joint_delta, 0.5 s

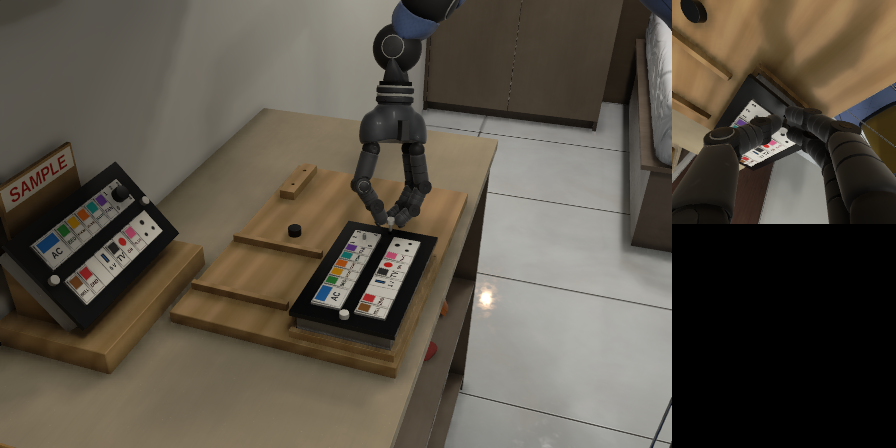R joints 131 38 -126 117 -45 30 -35, 683 -90 103, -2 37 -93, -88 -45 -16, 4, tips 0 -14 177, 15 10 177, -15 14 178. Torso joints 466. Base. Camera 587 876 697, 16 -83 -54, -98 -18 -1

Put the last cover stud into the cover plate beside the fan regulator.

R495502500497503501494496t500502499i500500500m500496499 B500500500
